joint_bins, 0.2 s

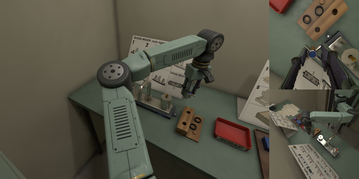R joints -52 105 80 89 75 100 96, 759 56 122, -1 0 -100, -70 71 1, 36. Torso joints 582. Base. Head 31 40. Camera 229 44 522, 66 40 -64, 52 -86 0

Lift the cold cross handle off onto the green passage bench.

152 124 138 112 134 122 123 46 128 128 128 128 128 128
